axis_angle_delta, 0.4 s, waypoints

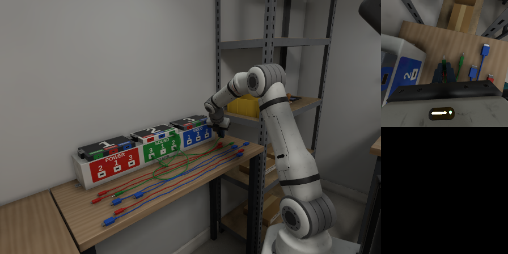R 479 -468 54, 1 -51 -86, -100 4 -4, 9. Camera 94 611 481, 44 -84 -31, -89 -45 -5

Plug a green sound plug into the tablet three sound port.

position: 0.0 4.3 4.3; rotation: -0.02 0.02 1.00 29.0; gripper: 0.0
